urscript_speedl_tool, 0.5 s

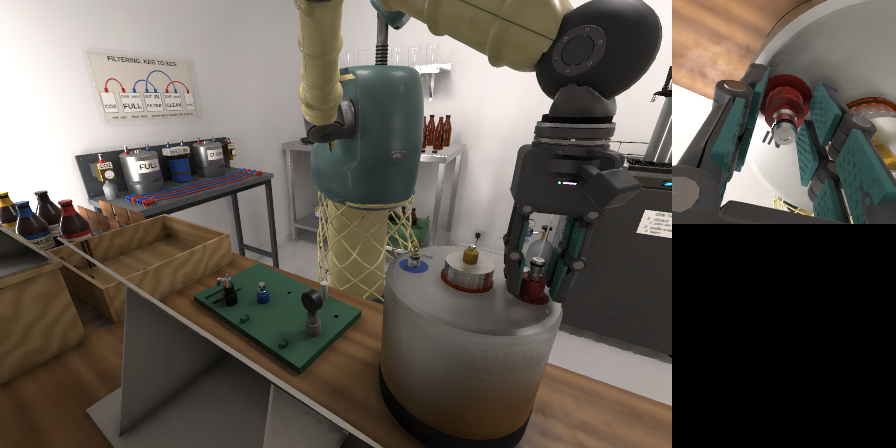R 235 195 313, 0 100 -1, -92 1 39, 32. Camera 1219, 0 38 93, 100 1 0

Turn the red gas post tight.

speedl(in_tool([0.001, 0.001, 0.001, 0.00, 0.01, -2.16]), a=5)
rq_move(182)
